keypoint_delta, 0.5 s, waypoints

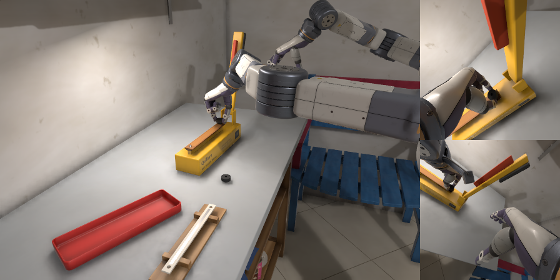R 258 253 1094, 0 100 0, -87 0 50, 96, tips 15 -12 123, 21 106 124, 4 106 125, -13 107 122, -28 104 102. L 20 374 1000, 0 100 0, 83 0 -56, 12, tips 13 -27 124, 15 -63 125, 7 -44 67, -9 -40 59, -21 -39 54. Base. Camera 475, -1 41 91, 100 3 0

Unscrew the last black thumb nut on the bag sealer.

R500501500 L500500502494500510509500488t506484496i502514496m500499496r499498498l500499499 B500500500
